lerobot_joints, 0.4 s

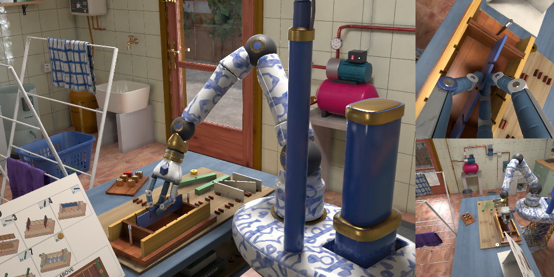R joints 19 34 58 127 3 23 14, 342 304 101, -12 51 -85, 97 24 1, 0, tips 0 -10 146, 5 4 145, -6 4 145. Torso joints 508. Base. Camera -812 1000 785, 75 -58 -33, -62 -78 -2
{"j1.pos": 19.3, "j2.pos": 34.2, "j3.pos": 58.0, "j4.pos": 126.8, "j5.pos": 3.5, "j6.pos": 22.8, "j7.pos": 14.0, "grip.pos": 0, "thumb_x.pos": 0.0, "thumb_y.pos": -10.3, "thumb_z.pos": 145.9, "index_x.pos": 5.0, "index_y.pos": 4.0, "index_z.pos": 145.4, "middle_x.pos": -5.8, "middle_y.pos": 3.9, "middle_z.pos": 144.9, "t1.pos": 507.7, "forward.pos": 0.0, "left.pos": 0.0, "turn_left.pos": 0.0}

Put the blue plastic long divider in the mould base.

{"j1.pos": 16.8, "j2.pos": 37.1, "j3.pos": 54.7, "j4.pos": 127.4, "j5.pos": 2.0, "j6.pos": 19.5, "j7.pos": 13.5, "grip.pos": 7, "thumb_x.pos": 0.0, "thumb_y.pos": 7.0, "thumb_z.pos": 136.1, "index_x.pos": -14.8, "index_y.pos": -8.1, "index_z.pos": 130.5, "middle_x.pos": 13.7, "middle_y.pos": -8.1, "middle_z.pos": 130.1, "t1.pos": 507.7, "forward.pos": 0.0, "left.pos": 0.0, "turn_left.pos": 0.0}
